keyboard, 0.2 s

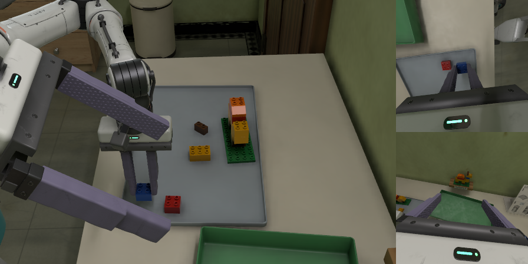R -52 335 343, 79 61 4, 6 0 -100, 128. L -128 713 685, 0 100 0, -100 0 1, 30. Base. Camera 774, -2 64 77, 100 3 0

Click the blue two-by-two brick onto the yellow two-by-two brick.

L> d34 r16 w27 q1 x9
